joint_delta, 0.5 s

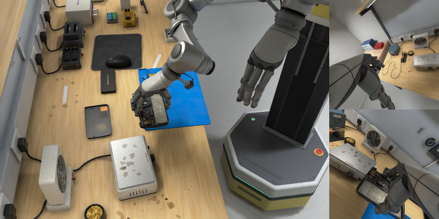R joints 35 41 -44 103 17 -98 89, 665 -306 125, -1 0 -100, 74 -68 -1, 91, tips 11 3 134, 25 110 135, 7 110 136, -11 111 131. L joints 93 42 -62 88 -114 88 -116, 669 26 433, 0 0 -100, -100 0 0, 104, tips 9 10 133, 25 -112 135, 6 -113 135, -11 -113 131. Torso joints 791. Camera 1283 232 1001, -53 -42 -73, -61 79 -1

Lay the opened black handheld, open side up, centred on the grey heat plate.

R640403457233524620443485t500529498i499484503m500492500r500496501 L501501501501501501500500 T499
